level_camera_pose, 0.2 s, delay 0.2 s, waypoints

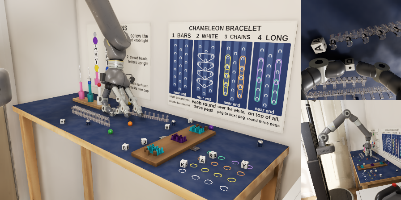R -147 327 1006, -8 97 -22, 70 -10 -70, 15, tips 0 -21 158, 30 125 157, 0 18 160, -30 125 157. Base. Camera 336, 0 26 97, 100 0 0
R463582501492597478570490430015t500500500i500500500m500500500r500500500 B500500500

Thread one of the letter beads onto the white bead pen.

R463582501492597478571490430008i500499501m500495500r500500501 B500500499
